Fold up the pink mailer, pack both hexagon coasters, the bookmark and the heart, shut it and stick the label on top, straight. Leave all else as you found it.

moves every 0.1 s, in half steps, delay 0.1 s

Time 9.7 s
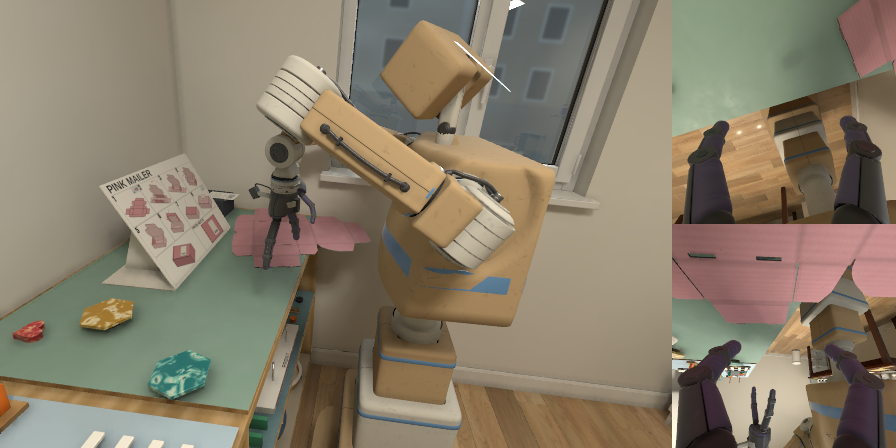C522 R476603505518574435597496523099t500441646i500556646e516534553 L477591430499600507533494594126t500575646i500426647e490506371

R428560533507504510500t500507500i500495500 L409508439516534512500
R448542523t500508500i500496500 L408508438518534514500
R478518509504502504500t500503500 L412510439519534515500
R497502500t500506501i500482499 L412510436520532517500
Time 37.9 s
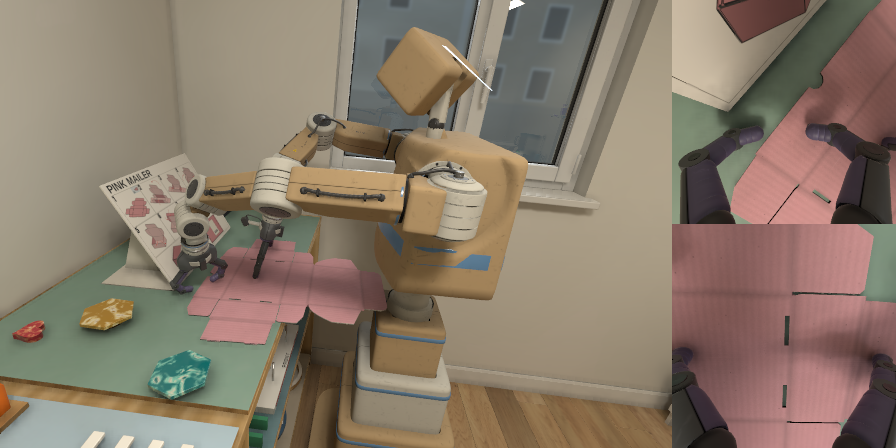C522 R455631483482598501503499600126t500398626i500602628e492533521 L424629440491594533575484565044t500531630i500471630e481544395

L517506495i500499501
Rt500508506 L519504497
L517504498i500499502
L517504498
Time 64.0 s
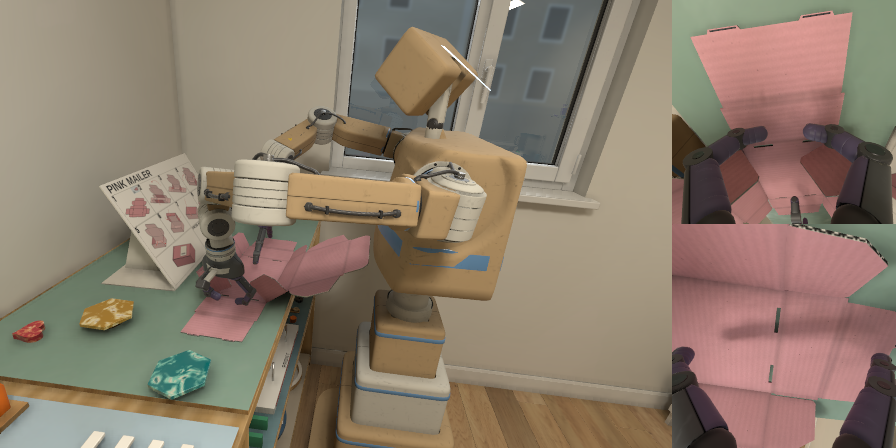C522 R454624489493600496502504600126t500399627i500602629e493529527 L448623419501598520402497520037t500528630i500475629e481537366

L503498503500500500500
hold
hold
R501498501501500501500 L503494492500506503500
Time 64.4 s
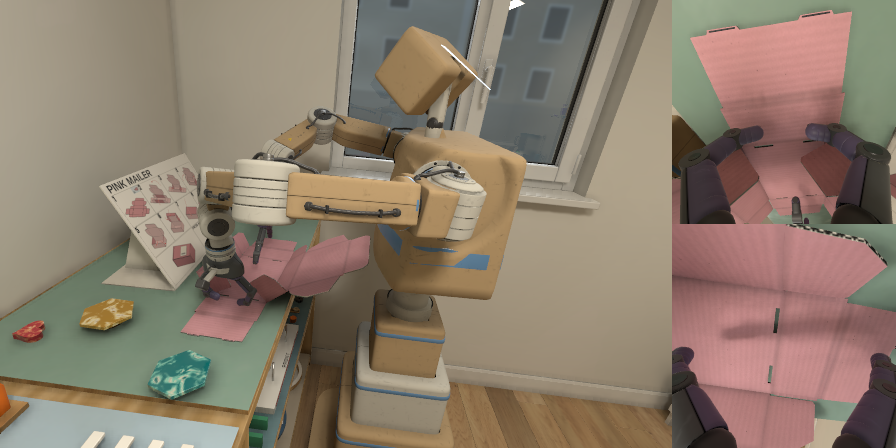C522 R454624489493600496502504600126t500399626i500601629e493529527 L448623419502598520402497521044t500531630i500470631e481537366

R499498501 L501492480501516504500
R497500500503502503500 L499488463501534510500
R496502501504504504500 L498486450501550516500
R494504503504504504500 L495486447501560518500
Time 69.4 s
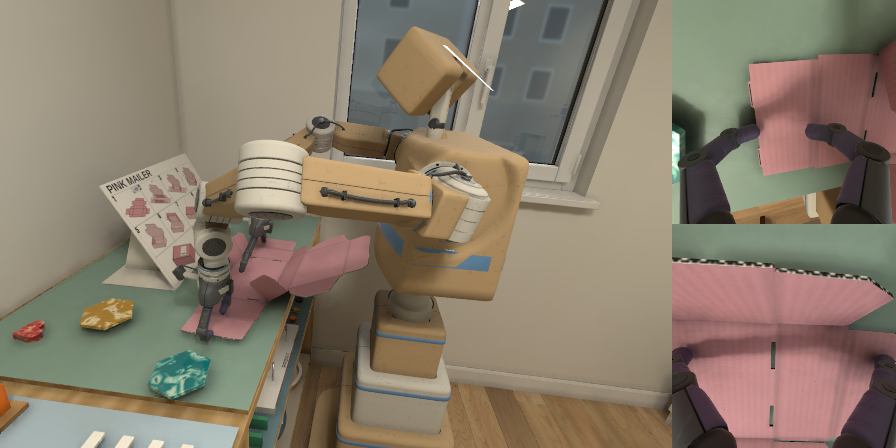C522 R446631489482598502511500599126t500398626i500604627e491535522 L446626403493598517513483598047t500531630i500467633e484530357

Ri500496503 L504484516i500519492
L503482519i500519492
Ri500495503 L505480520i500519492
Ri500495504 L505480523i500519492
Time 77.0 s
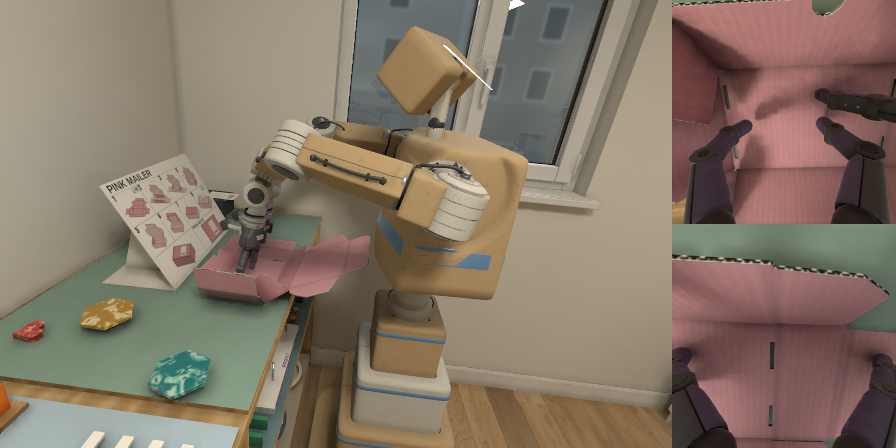C522 R446631490482598503511499599126t500398626i500602629e491535521 L450624451486599501511501599075t500546646i500454647e485530408

Rt500507505 L501518499
L501520499
L501520499
hold
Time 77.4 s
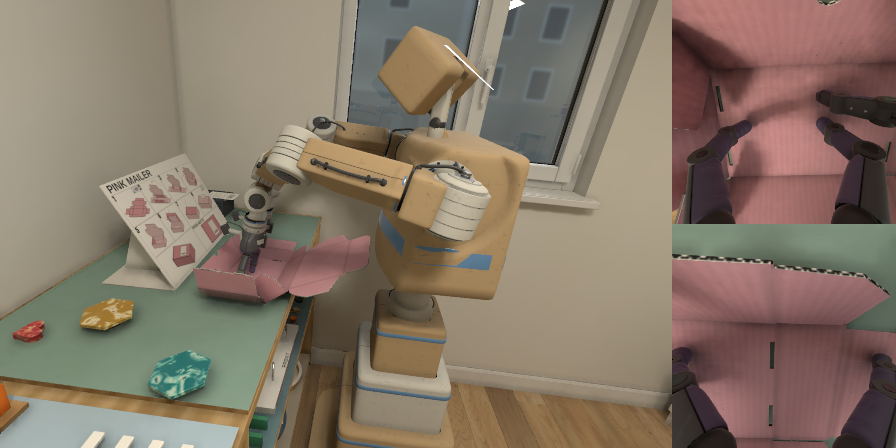C522 R446631490482598503512499599126t500398626i500602629e491535521 L450625451485599501511500599076t500546646i500454645e485532409

hold
R503486519t500514512i500485510 Li500501502
R504454531506504497500t500513511i500486509
R512442537500522497500t500512510i500487508 Lt500500501
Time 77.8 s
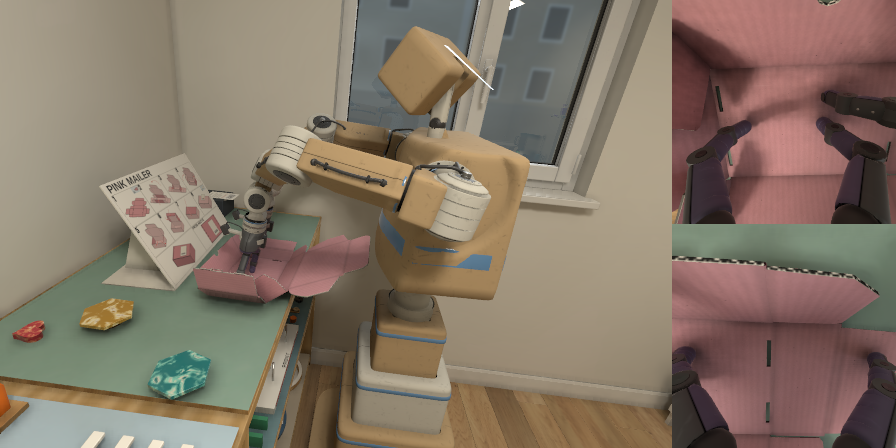C522 R446630491483598503511499599126t500400628i500599631e492534522 L450625451486599501511500599076t500546646i500454645e485532409

R525450531492540497500t500514509i500491506 Li500502503
R536468527486554494500t500513508i500487508
R543480523482564492500t500512507i500488507
R547490522483568491500t500509504i500488506 Lt500501501
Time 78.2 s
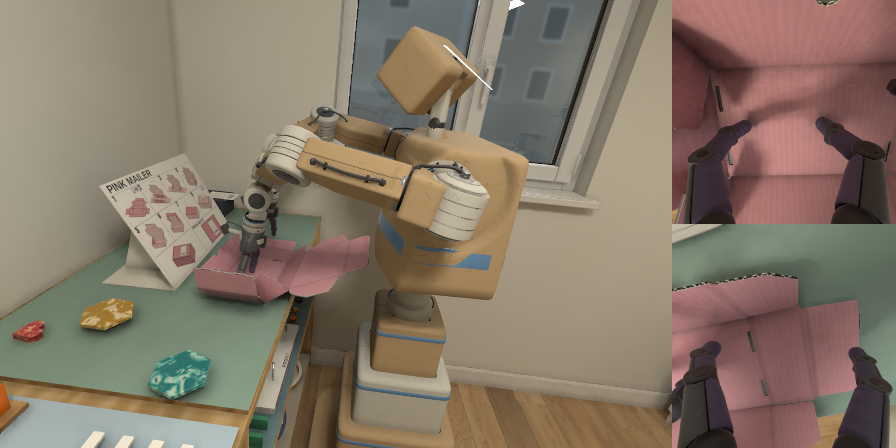C522 R451620498486599502540504591126t500421643i500581643e493528531 L450625452486599501511501599075t500546646i500454646e485532409

R544492522483570491500t500509503i500482506
R543490520483570491500t500498499i500498501
R544490522482570489500t500497500i500501500 Li500503502
R543490520482568489500t500499500i500502499
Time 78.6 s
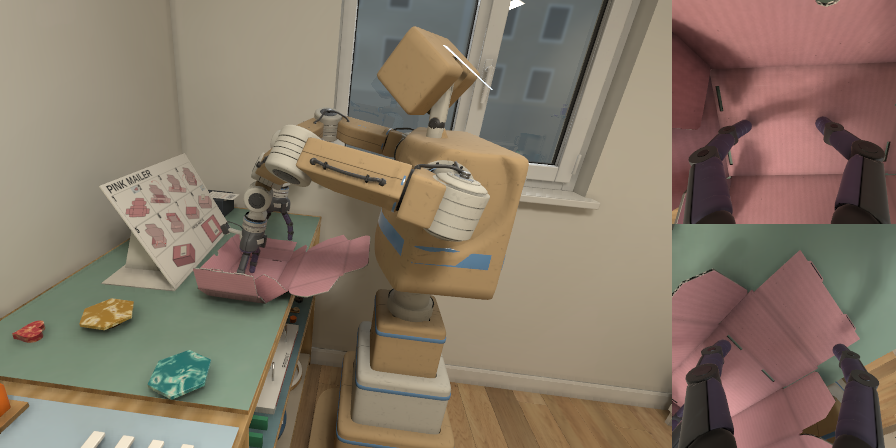C522 R460619503491599495579510560126t500427646i500569648e496530544 L450625452486599501511501599075t500545646i500454646e485532409

R542490519484568488500i500501499
R542490519484568488500e529508555
R542492519484568488500e532506552 Lt500502500
R543490520485570487500e534510555
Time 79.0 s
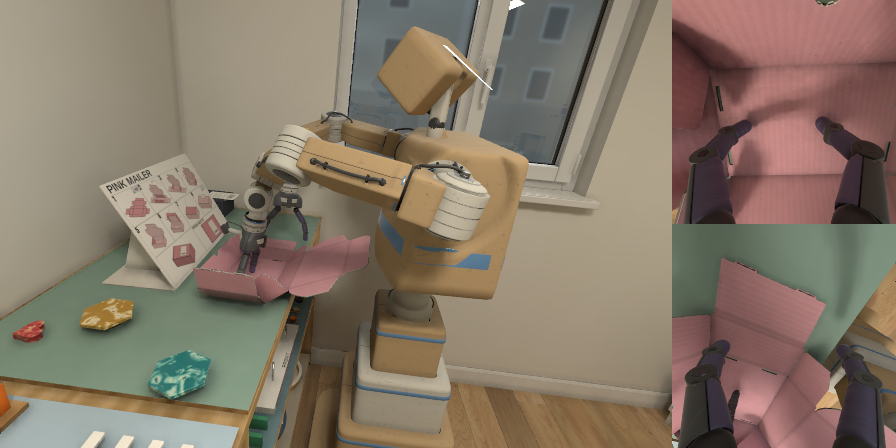C522 R469617507494599486599508515126t500428646i500571647e501532556 L450625452486599501511501599075t500545646i500454647e485532409

R540490517485566487500e535514547
R525494510489542491500 Li500503502
R510496502 Lt500502501
Li500504502
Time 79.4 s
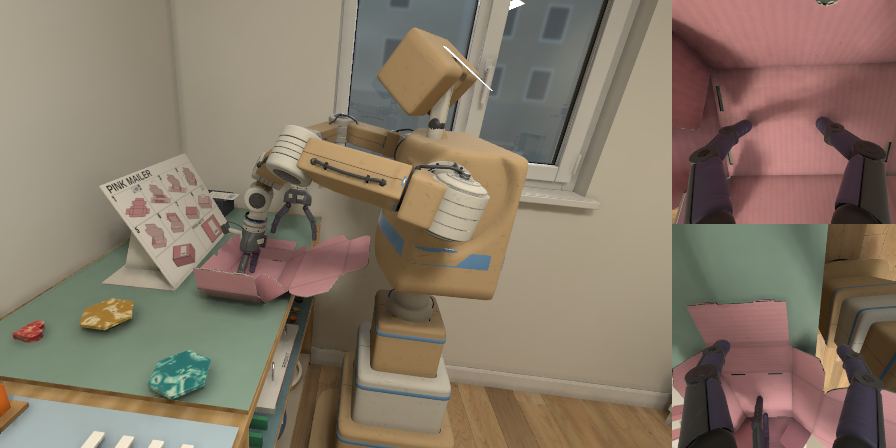C522 R475616510495598479597500478126t500428646i500571646e508534566 L450625452485599500511501599075t500546646i500454647e485532409

hold
hold
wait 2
R500500497
hold
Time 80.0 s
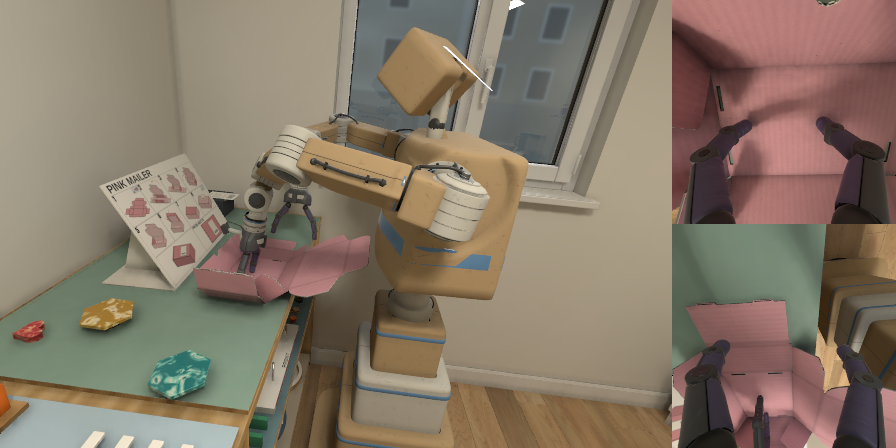C522 R475616510495598479598500478126t500428646i500571646e508534566 L450625451486599501511501599075t500546646i500454647e485532409

R500498497
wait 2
R499508484490508504500
R497518470477516507500
R497524464471518510500 Li500503501
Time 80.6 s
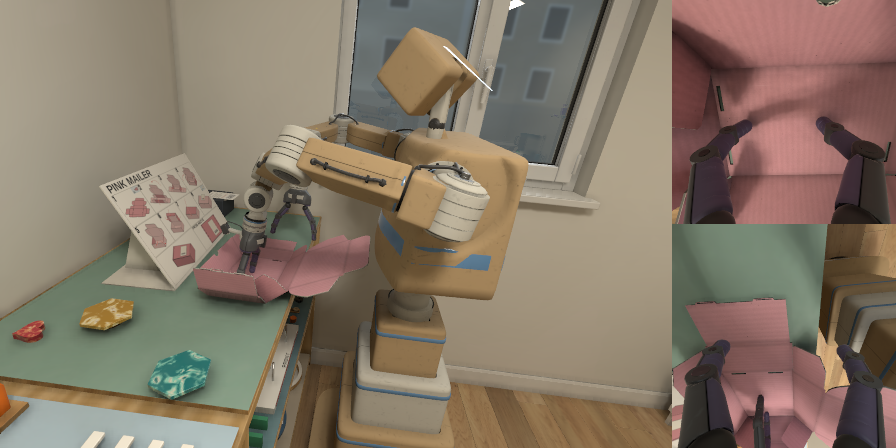C522 R475616509494597477597500476126t500428646i500571646e508535567 L450625451486599501511501599075t500546646i500454647e485532409

R492520467473518509500
R473508479486516505500
R454494494500510500500 L503522497501500499500
R442484499510506496500 Lt500502500i500504501
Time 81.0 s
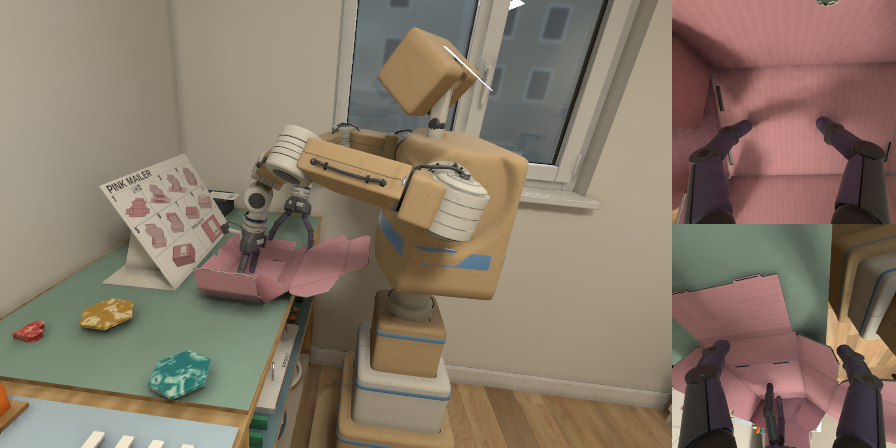C522 R472620503486592463593500464126t500428646i500572646e511543571 L450625451486599501511501599075t500546646i500454646e485532408

R439482501514506495500
R445484496516514494500i500498501
R454486488520522492500 Li500504502
R466490472517524492500i500497502
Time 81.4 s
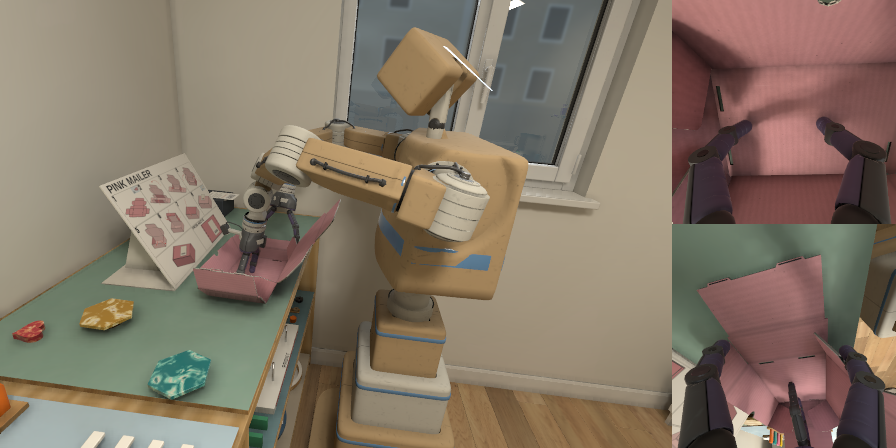C522 R460618503488595471591499460126t500428646i500574646e504539561 L450625451486599501511501599075t500546646i500454646e485532408

R478492458514520495500 L503520497
R487496450509514498500i500498501
R492500453
R493502495501498501500
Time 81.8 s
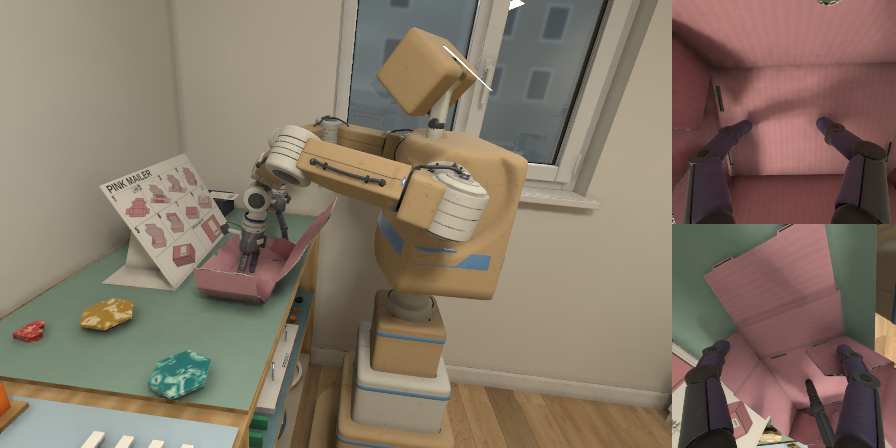C522 R455616496489598482585500447126t500428646i500571647e497536547 L450625451486599501511501599075t500546646i500454646e485532409

R488502541501488501500 Lt500501501
R480502559500476500500
R472502547500470500500i500501500 Li500503502
R472500523500466500500i500501499
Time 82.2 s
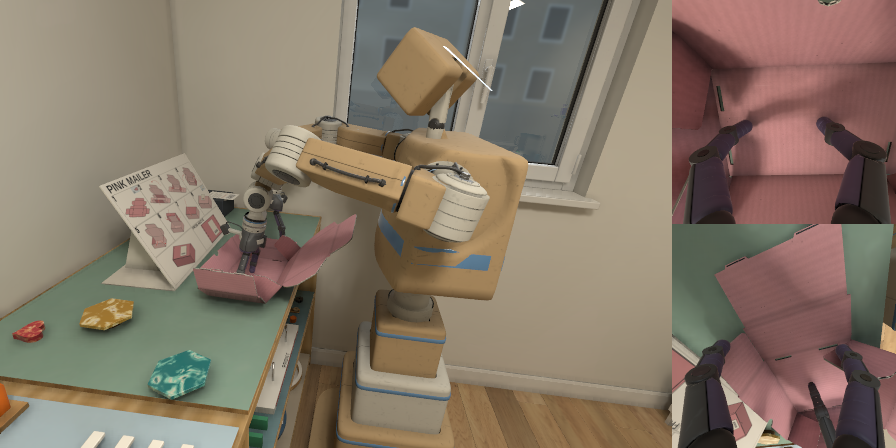C522 R452617501490598482589500455126t500428646i500570647e497536548 L450625451486599501511501599075t500546646i500454646e485532409

R477500502501462501500
R489500485501460501500 Li500504502
R503498476500462500500i500501500
R524496470500466500500e498488483 Lt500501501
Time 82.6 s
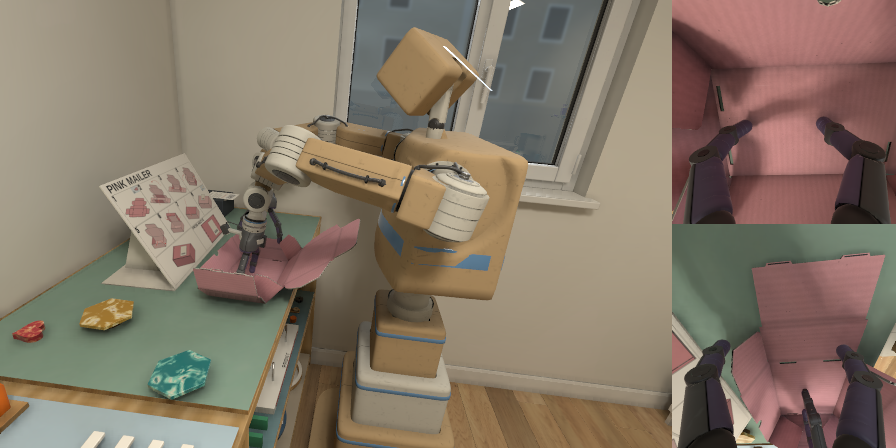C522 R448618503496598480598500479126t500428646i500571647e495535544 L450625451486599501511501599075t500546646i500454646e485532409

R538498468500468500500
R551498467500470500500
R553498466500472500500t500501500
R544498460501470499500
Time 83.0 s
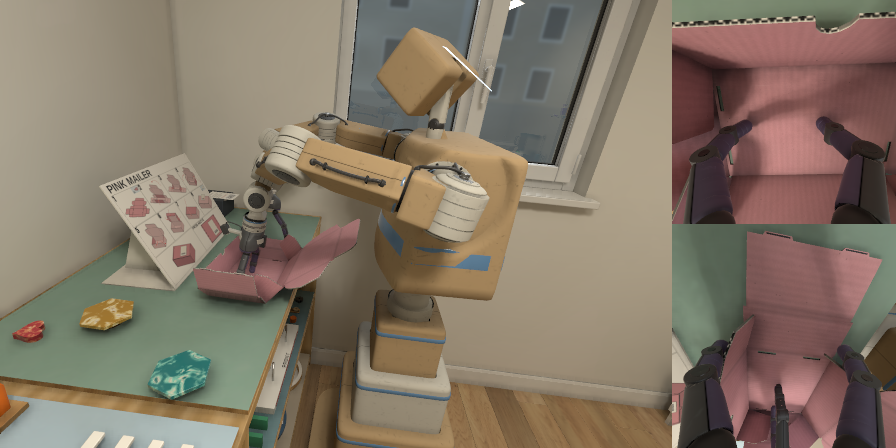C522 R454618497500598479600500502126t500427646i500572647e495533543 L450625451486599501511501599075t500546646i500454647e485532408

R530500456501468499500t500502500
R516498464500476500500
R507498475497486500500t500503501
R502498493
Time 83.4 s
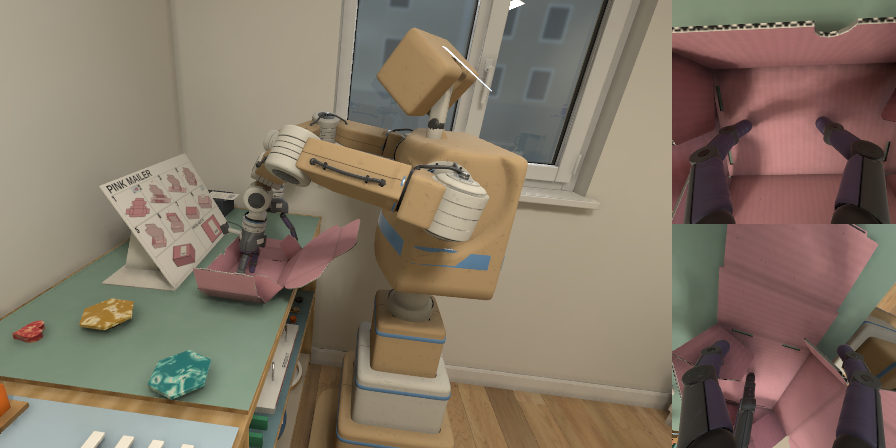C522 R461618491504598480598500519126t500428646i500572647e494532540 L450625452486599501511501599075t500546646i500454647e485532408

Lt500501500
R501500501499502499500t500493498i500506498
R498502513493514498500t500479488i500517490
R497506527486526499500t500465474i500529482
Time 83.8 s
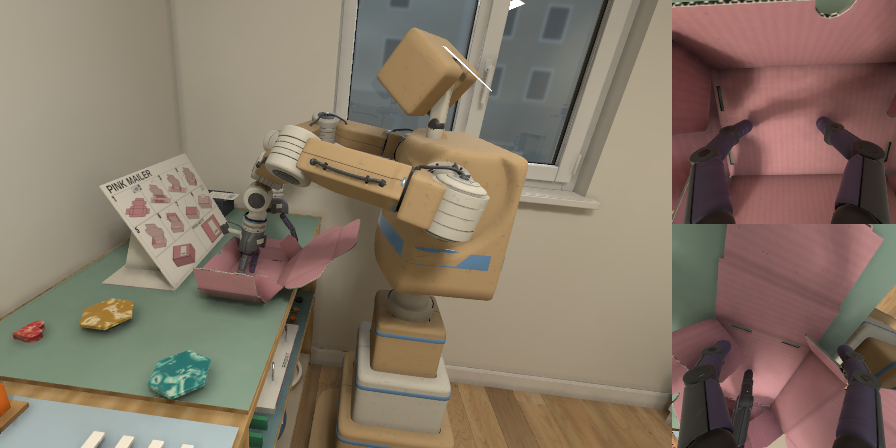C522 R461618490504598480598500522126t500428646i500573646e494533540 L450625451486599501511501599075t500546646i500455647e485532409

R497508535483534499500t500467471
R498512534480534499500t500478476
R504516516476530500500t500494495
R510520496470524503500t500498499
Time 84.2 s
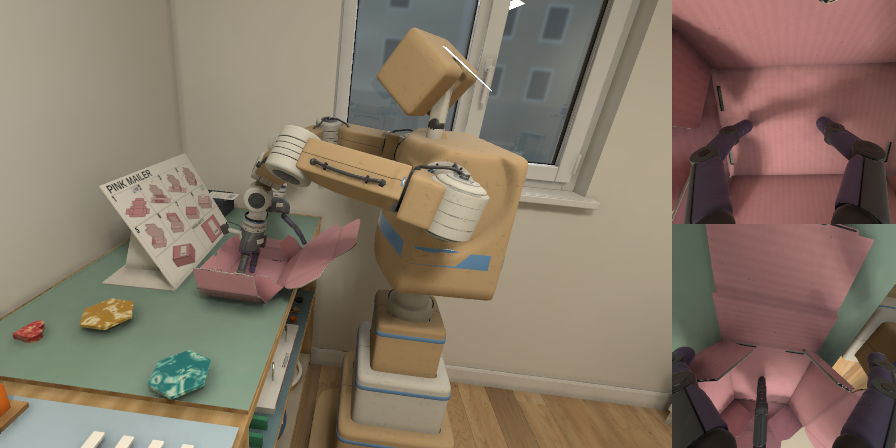C522 R460620496500595468600501501126t500400626i500600630e499537552 L450625451486599500511501599075t500546646i500455647e485532409

R515524484464520503500t500498499
R515524478463520504500
R511520468467522506500 Li500503501
R503512462471524507500 Lt500500501
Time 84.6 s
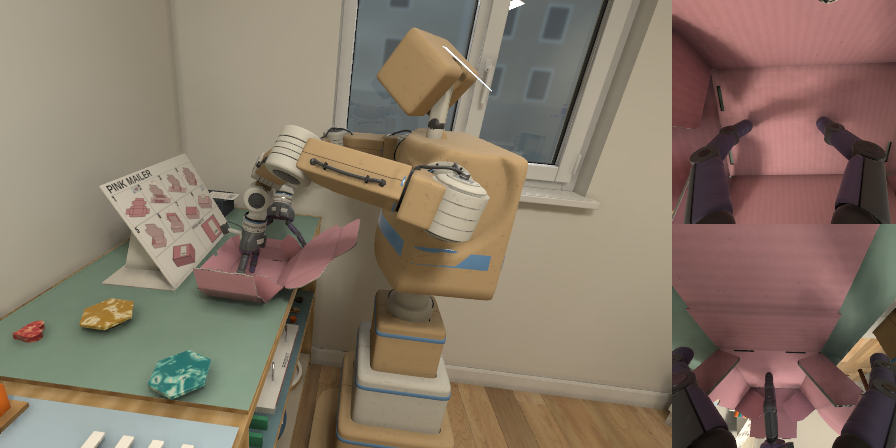C522 R462624494493587451599500487126t500399626i500601629e506548564 L450625451486599500511501599075t500546646i500455647e485532409

R489504467478522506500
R475500479487516504500
R466496490493508501500
R462496497 Lt500501500
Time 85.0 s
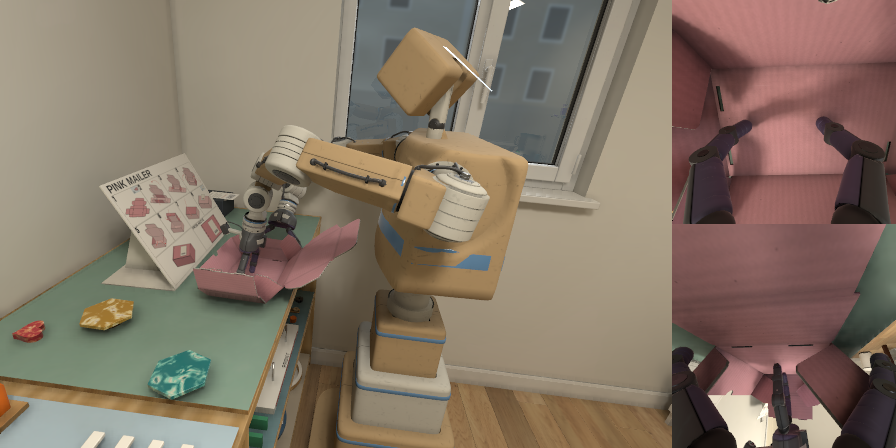C522 R460626487481576438596500471126t500398626i500601629e510555568 L450625451486599501511501599075t500546646i500454646e485532408

R461496495499496501500i500501499
R465496491501488501500 Lt500501500i500504502
R473498479501478501500
R482498471501472501500
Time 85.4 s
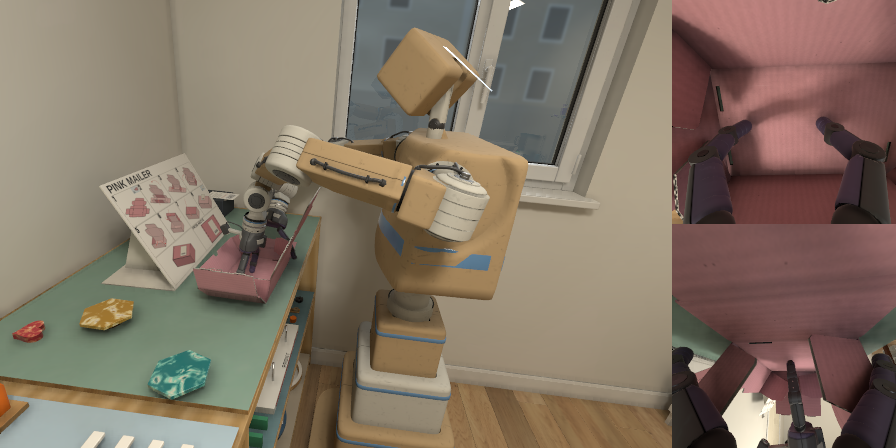C522 R454626487482575437596500472126t500398626i500602629e506555563 L450625451486599501511501599075t500546646i500454646e485532408

R490498477501478501500
hold
hold
hold
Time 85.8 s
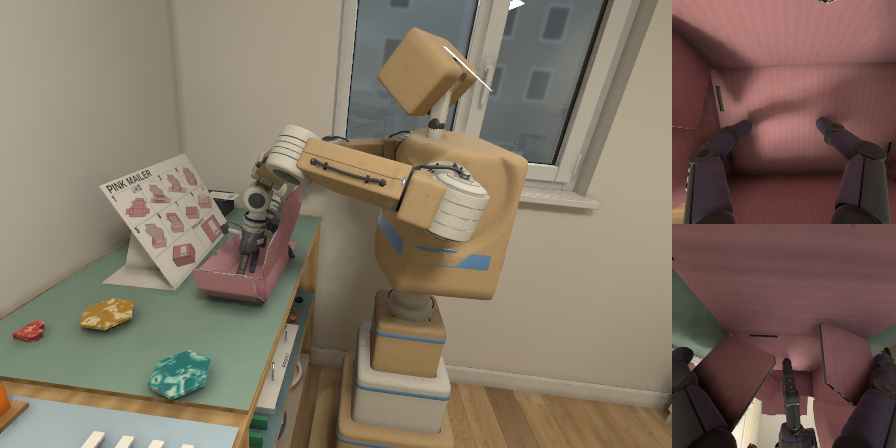C522 R451626483493575435599500489126t500398626i500603628e501553556 L450625451486599501511501599075t500546646i500454646e485532409

R499494496496504501500t500512510i500499501
R502490496491502502500
R504486496489502502500t500511509 Li500504502
R507484496487502501500t500513509
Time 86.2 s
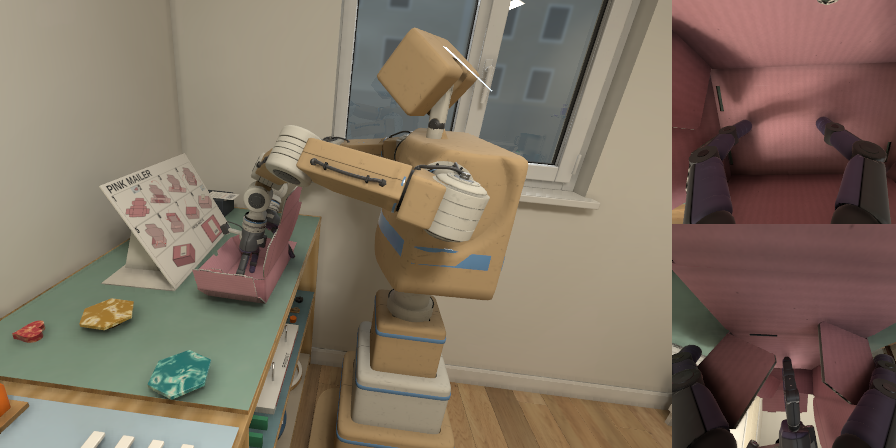C522 R451625483492573432599500489126t500406633i500604627e502554558 L450625451486599500511501599075t500546646i500454646e485532409

R507486496487500501500t500512509
R507486496487500501500t500501500i500495504 Lt500501501
R509486495487498501500t500498498i500490508e511502512
R509486495487498501500t500500499i500487509
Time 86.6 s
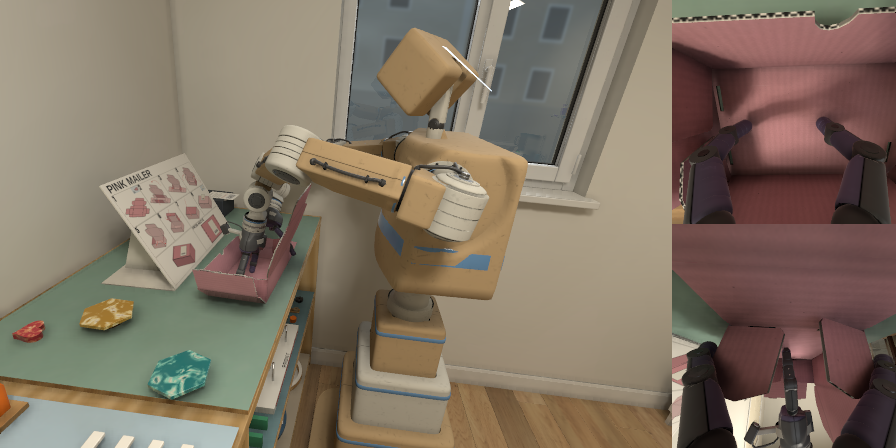C522 R452623483490567426599500487126t500415640i500603628e505556562 L450625451486599500511501599075t500546646i500454646e485532409

R509484498487500501500t500503502
R509484498487500501500t500504503i500494504 Li500504502
R506484497486500502500t500504502
R506488497487500501500t500504502i500497502
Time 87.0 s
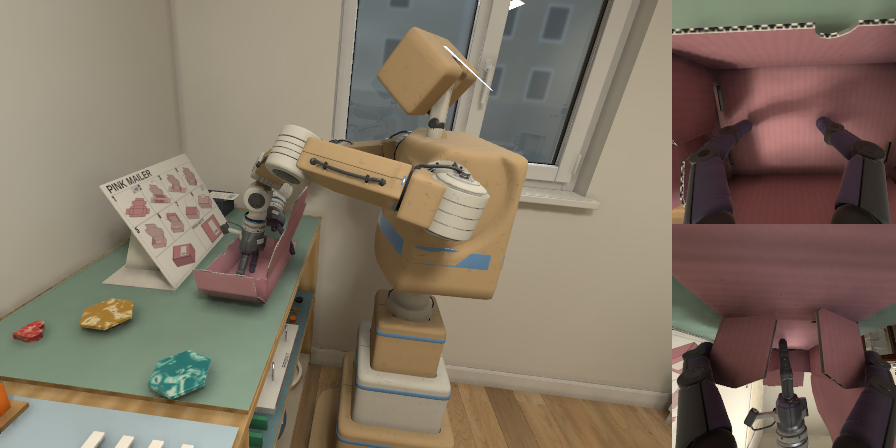C522 R454620483490560420599500488126t500415639i500594634e508557565 L450625451486599501511501599075t500546646i500454647e485532408

R506492497493500501500
R503498497t500503502 Lt500500501
Rt500504502i500496502
Rt500504502
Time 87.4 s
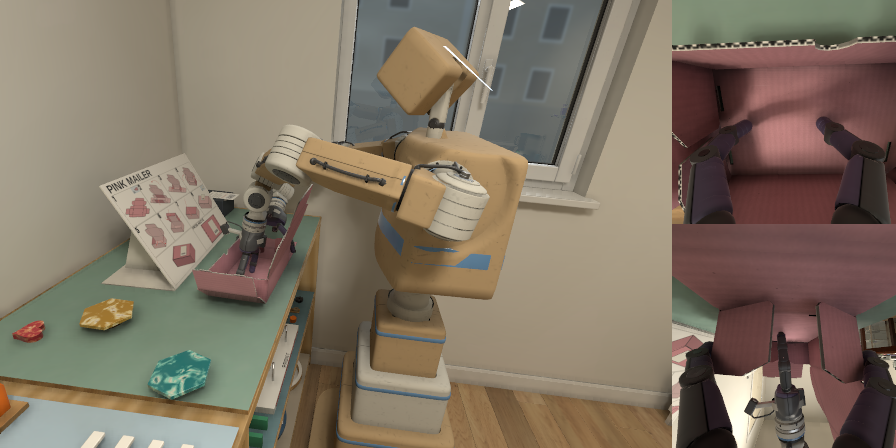C522 R455619483490555417599500488126t500417641i500593635e510559566 L450625451486599501511501599075t500546646i500454647e485532409

Rt500505502i500494503
Rt500506503i500493504
Rt500507503i500492504 Li500505501
Rt500509504i500489505 L503516497t500497498i500507498
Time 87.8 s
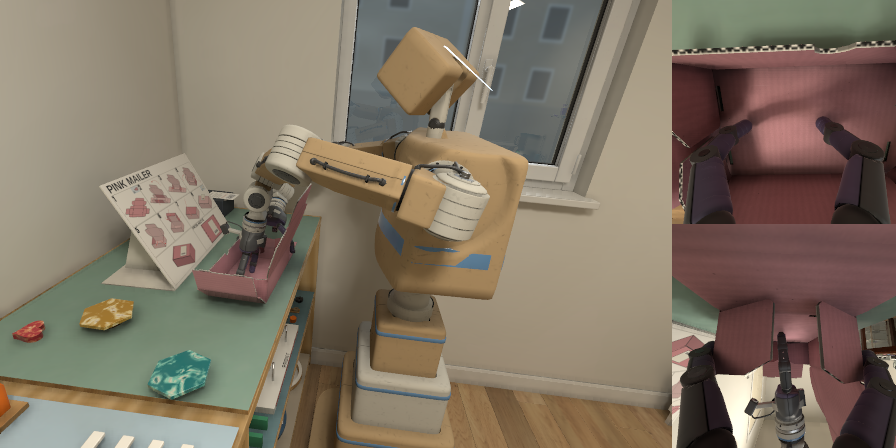C522 R455619483490555417599500488126t500420642i500592635e510559566 L450625451486599501511501599075t500546646i500454647e485532408

Rt500510504i500488506 L502482496t500492492i500512487
Rt500510504i500489505 L502436493t500488486i500513486
Rt500510504i500489506 L502392490t500488486i500511487
Ri500486507 L505380487t500491491i500509494
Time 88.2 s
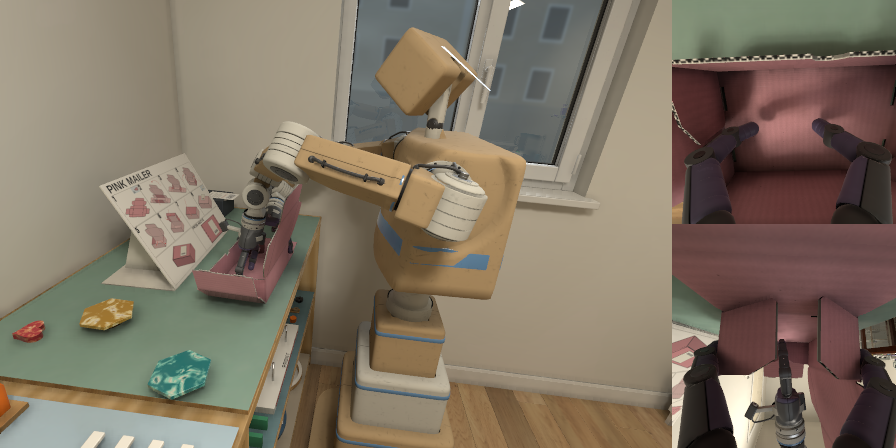C522 R454619483490555417599500488126t500424644i500587637e510559566 L450623451486599501511501599060t500540642i500464640e485529407

Rt500511504i500485507 L502386479501500499500i500510497
R504500496t500512504 L500394465t500497499i500506499
L496424436504500496500t500496500i500504500
L492454405509502495500t500495500i500502500
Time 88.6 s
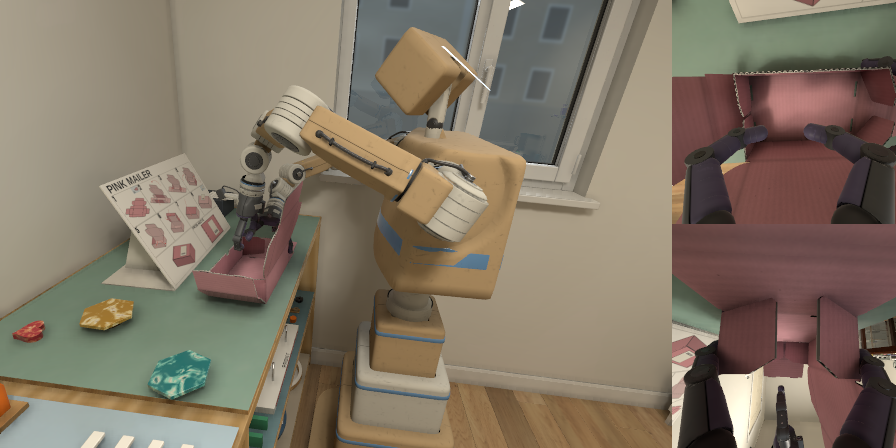C522 R454619483490555417599500488126t500424644i500587638e510559566 L450598448486599502512499599036t500529630i500476631e488514401

L490486388510502493500t500499501i500502500
L491504384510502493500t500496498i500510496
L491512384510500493500t500498500i500501500
L490512385512500495500t500496498i500505498
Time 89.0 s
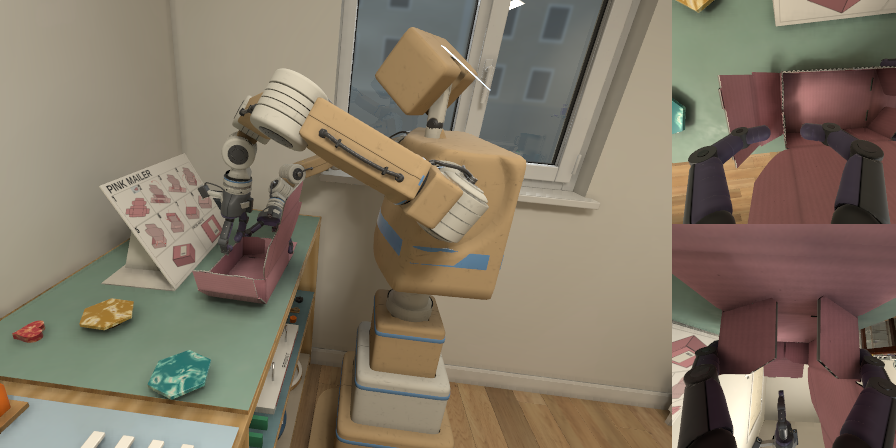C522 R454619483490555417599500488126t500425644i500587638e510559566 L448593427489599509513492599029t500525630i500480630e486510377

L490510385512502495500t500499501i500495502e516512402
L491512386509502495500
L493506427504502496500t500501501
L497502467503500497500
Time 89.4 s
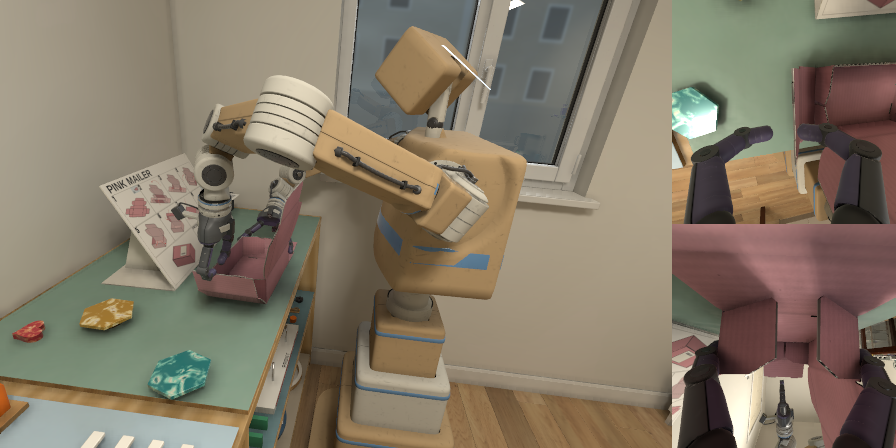C522 R454619483490555417599500488126t500425644i500587638e510558566 L446596404493598517513484598026t500522630i500480630e490512356

hold
hold
L505504485506500500500
L504514469513500499500
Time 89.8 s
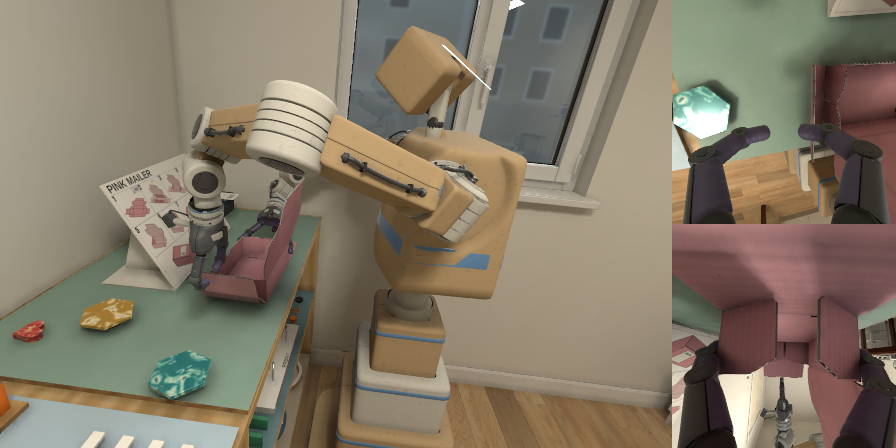C522 R454619483490555417599500488126t500425644i500587638e510558566 L445596400494598518513482598029t500523630i500478631e491513353

L504534472513500499500
L503550489510500499500
L503560500
Rt500513504i500486506 L503560503504500499500
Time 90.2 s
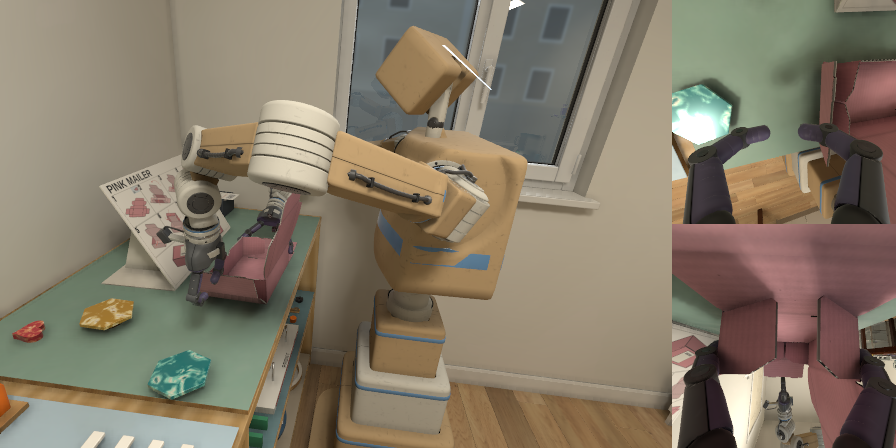C522 R454619483490555417599500488126t500425644i500587638e510558566 L446601396494597525513476596029t500523630i500478631e492519346

L503562503506500500500
L504558504506500500500
L506540524506500500500
L509522546508502500500
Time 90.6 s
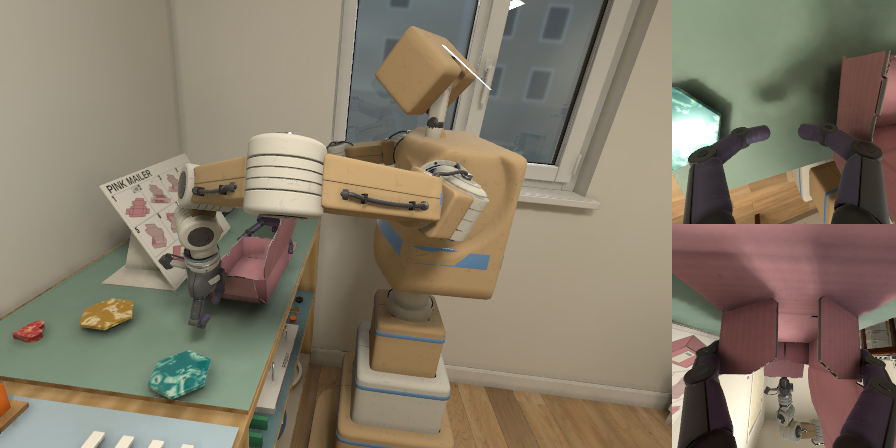C522 R454619483489555417599500488126t500425645i500587637e510559566 L446615397495596529513472595029t500523630i500478631e490527345

L510498559511502501500
L510484559511500501500
L509474557513500499500
L512474557514502498500
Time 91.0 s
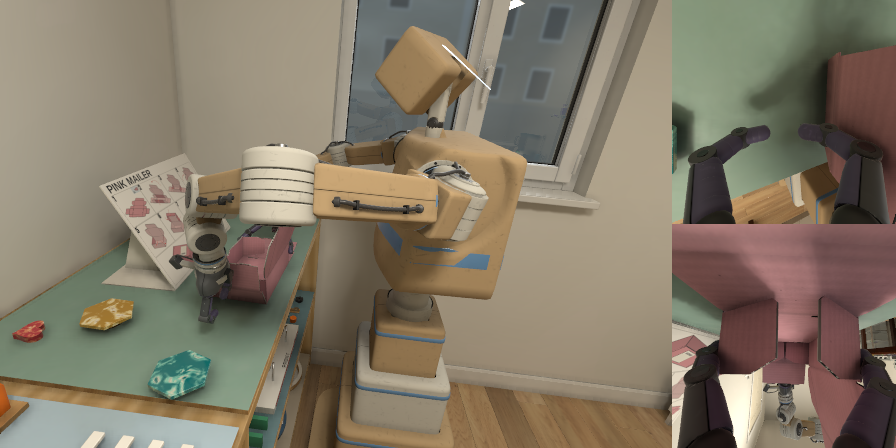C522 R454619483489555417599500488126t500425645i500587637e510559566 L447618406496594535514466593029t500523630i500478631e488530348

L512476557514502498500
L510480559514502498500
L509486557510500499500
L509488557
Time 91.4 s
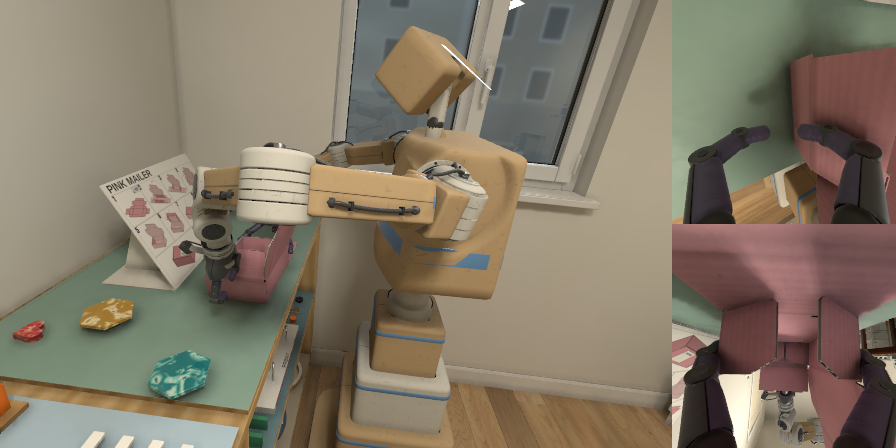C522 R454619483489555417599500488126t500425645i500587637e510559566 L448613420497590544514457589028t500522630i500478631e487530350

L509494554500500500500
L509500549496500501500e485490549
L508512539490500501500e485492552
L507522526487500504500t500504503
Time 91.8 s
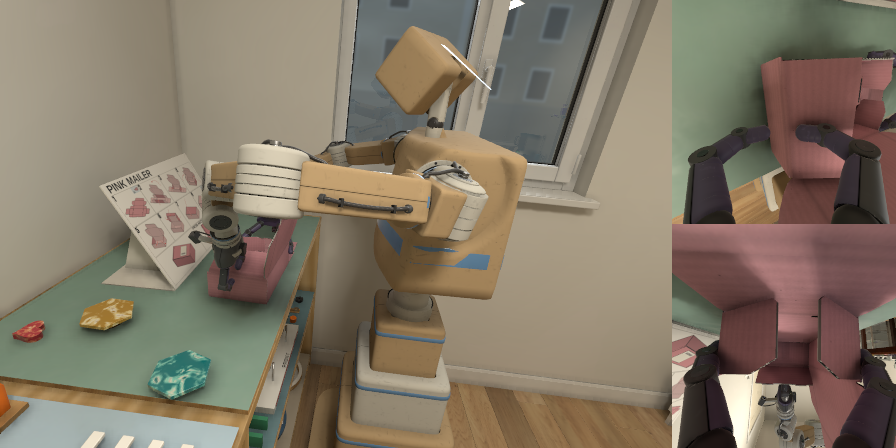C522 R454619483489555417599500488126t500425644i500587637e510559566 L449612430497589545514456589025t500520628i500478631e484530357

L505522514490500501500t500505505
L504512504t500505505
Lt500504504
Lt500504504
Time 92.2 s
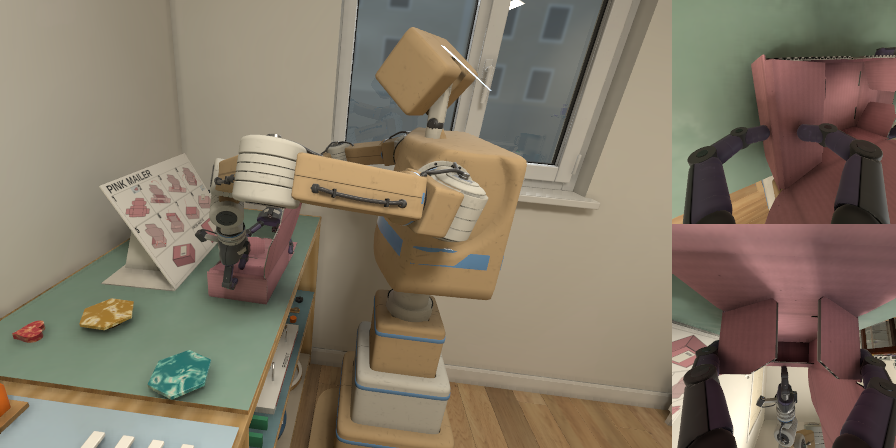C522 R454619483489555417599500488126t500425644i500587637e510559566 L450614434497592540514461591028t500522629i500477631e482529363

L503508497496498501500
L503518497491498502500
L503530497483498502500
L503538497476498503500t500500502
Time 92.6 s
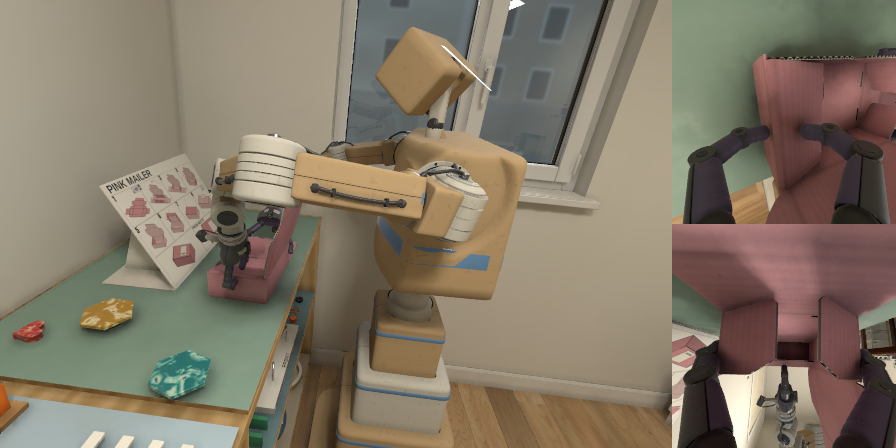C522 R454619483489555417599500488126t500425644i500587637e510559566 L450615434496592538514463592031t500525631i500477631e482529365

Ri500487506 L504538496469498504500
L505538493466498504500t500497500i500501500
L502532490469498504500
L502520493480498505500t500496499
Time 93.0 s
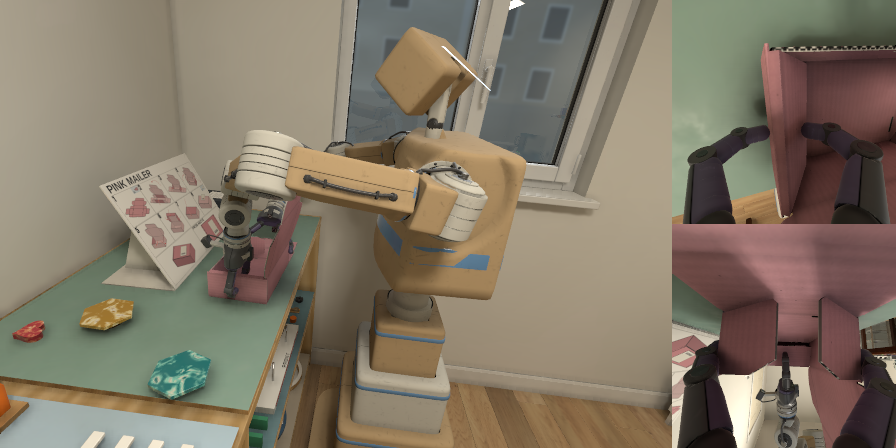C522 R454619483489555417599500488126t500425644i500588637e510559566 L450623434494598520513481597032t500526633i500477631e480530377

Lt500496499
Lt500497498
Lt500497498
L502498496t500498498i500501500
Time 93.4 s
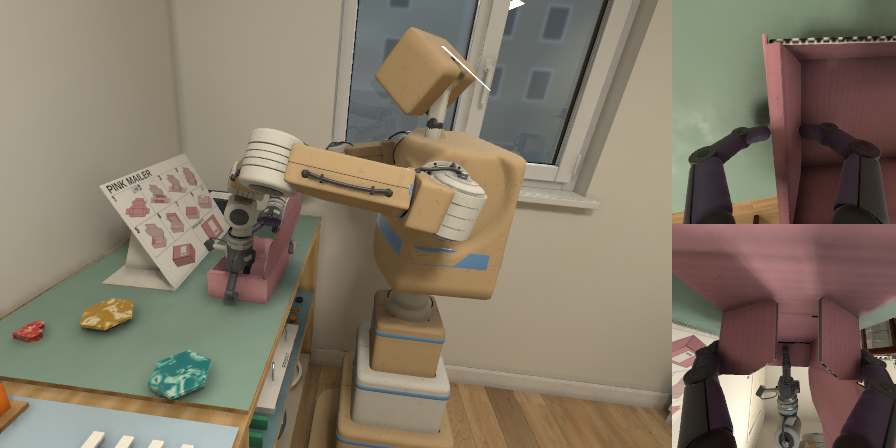C522 R454619483489555417599500488126t500425644i500588637e510559566 L450626433493599512513489599029t500524632i500478631e480530383

L502498496497500500500t500500499i500505500
L503498494494498500500
L503496494493498501500i500505500
L503496494493500501500i500505500
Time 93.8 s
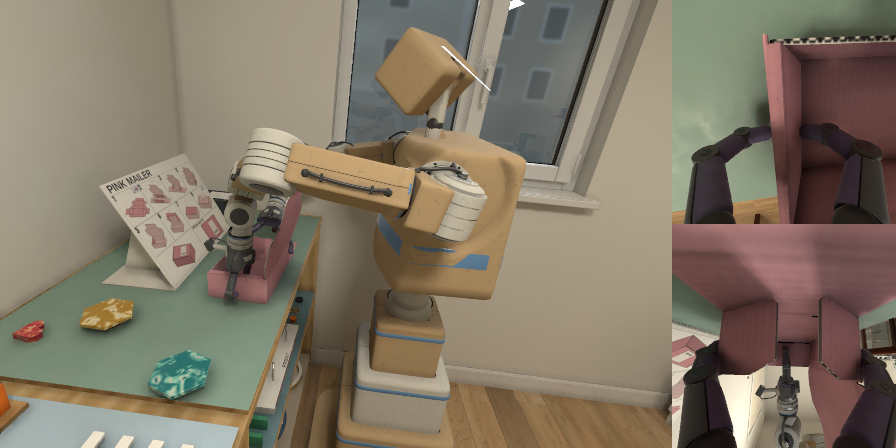C522 R454619483489555417599500488126t500425644i500588637e510559566 L450626433493599510512491599026t500524631i500481631e480530384

L500498494493500501500i500505500
L500498494493500501500t500497499i500501499
L502498496493500501500t500489495i500511493
L503498494494500503500t500482491i500521486
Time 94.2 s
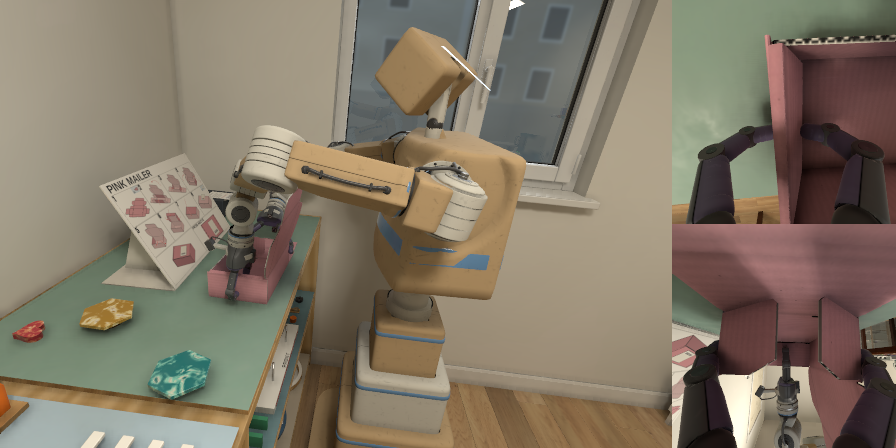C522 R454619483490555417599500488126t500425644i500588637e510559566 L450626432492600504512497599023t500525631i500485631e480530387

L503498494494500503500t500480488i500525481
L503496500t500487493i500521485
L503496503500500500500t500487495i500522486
Lt500487494i500523485
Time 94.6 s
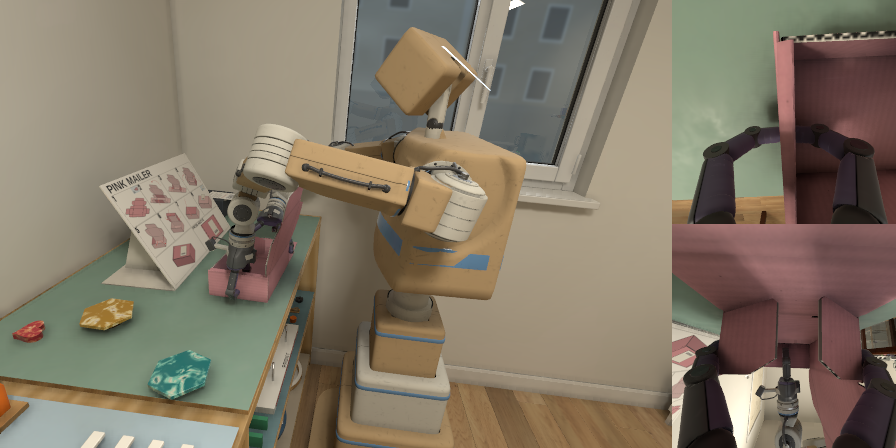C522 R454619483490555417599501488126t500425644i500588636e510559567 L450626431491600500512501599005t500513626i500491627e481530389

Lt500486493i500525483
Lt500485491i500527480
Rt500512504
Rt500505502i500494503
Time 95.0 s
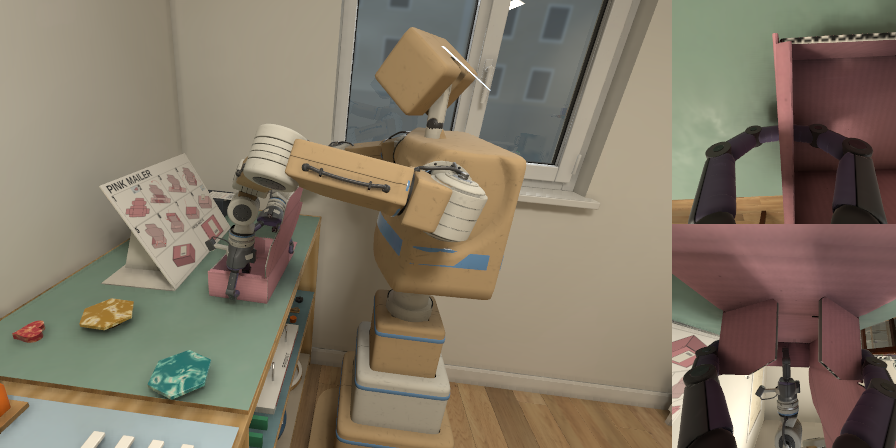C522 R454619483489555417599501488126t500425644i500588636e510559567 L450626431491600500511501599004t500513628i500492629e481530389

Rt500499500i500501500
Rt500498499i500503499
Rt500498498i500503499
Rt500499499
